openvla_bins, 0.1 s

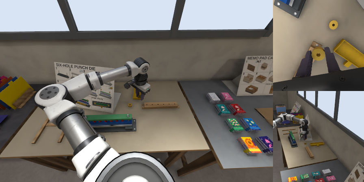R 22 36 657, 0 70 71, -70 -51 50, 29. Base. Camera 610, 0 -71 -71

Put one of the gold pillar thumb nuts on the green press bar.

120 135 113 128 118 118 1 128 128 128
